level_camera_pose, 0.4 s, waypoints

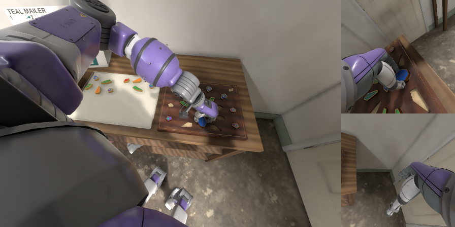R 477 176 -32, 0 100 0, 73 0 68, 96, tips 15 -12 123, 21 106 124, 4 106 125, -13 107 122. L 146 466 215, 0 100 0, -99 0 11, 19, tips 16 -22 124, 15 -67 125, 7 -45 62, -10 -43 55. Base. Head 37 62. Camera 517, 0 88 47, 100 0 0
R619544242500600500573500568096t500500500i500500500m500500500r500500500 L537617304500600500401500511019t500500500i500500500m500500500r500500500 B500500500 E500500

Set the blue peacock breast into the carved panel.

L536618304500600500401500511003t501482495i502518495 E499500
